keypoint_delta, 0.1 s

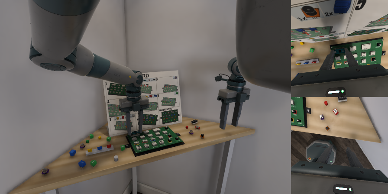R 371 354 645, 0 100 0, 93 0 36, 60. L -54 409 688, 0 100 1, 94 0 35, 45. Base. Camera 449, 0 32 95, 100 0 0

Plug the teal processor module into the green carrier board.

R500500500 L499505498491500495509499502 B500500500
